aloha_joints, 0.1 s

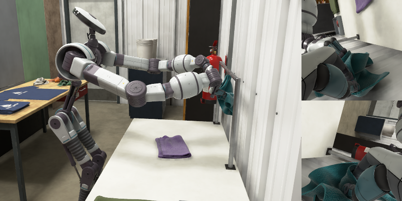R joints 90 23 -47 55 -79 65 42, 1003 -79 1086, 78 42 -47, -55 81 -19, 0, tips 33 53 150, 26 77 155, 6 65 152. L joints 97 29 -65 68 -84 45 71, 1003 53 1121, 86 -18 -47, 30 94 19, 0, tips 31 -58 152, 27 -74 158, 7 -53 149. Torso joints 487. Base. Camera 756 -1805 1502, -13 96 -26, 99 14 0
[1.688, 0.502, -1.129, 1.187, -1.472, 0.782, 1.232, 0.00, 0.031, -0.058, 0.152, 0.027, -0.074, 0.158, 0.007, -0.053, 0.149, 1.572, 0.401, -0.818, 0.955, -1.371, 1.136, 0.735, 0.00, 0.033, 0.053, 0.150, 0.026, 0.077, 0.155, 0.006, 0.065, 0.152, 0.487, 0.000, 0.000, 0.000]

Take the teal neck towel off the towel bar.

[1.693, 0.493, -1.138, 1.166, -1.475, 0.800, 1.222, 0.00, 0.026, -0.086, 0.137, 0.028, -0.039, 0.144, 0.007, -0.052, 0.149, 1.566, 0.397, -0.828, 0.937, -1.385, 1.139, 0.693, 0.00, 0.026, 0.076, 0.139, 0.029, 0.049, 0.145, 0.006, 0.061, 0.150, 0.485, 0.000, 0.000, 0.000]
